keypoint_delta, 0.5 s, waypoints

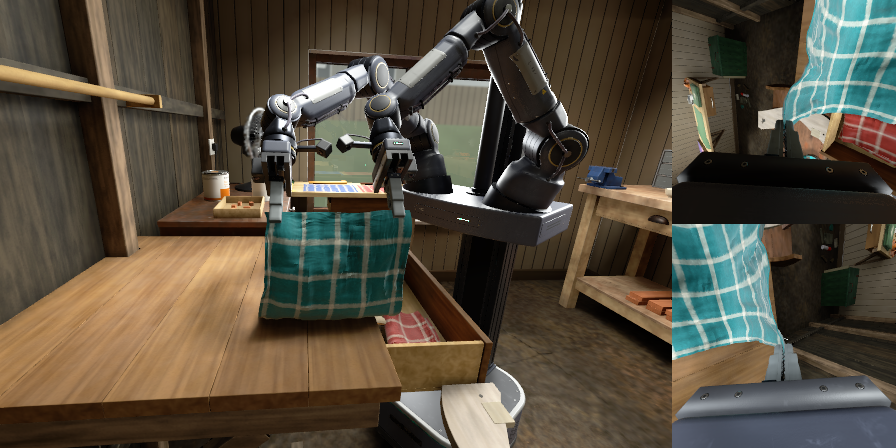R -97 144 512, 7 74 -67, 8 -67 -73, 2. L 112 133 532, 7 74 -67, -7 67 74, 2. Base. Camera 1156, 1 28 96, 100 -4 0

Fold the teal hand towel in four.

R498501499502498498501504504 L500501499499499498499506505 B500500500
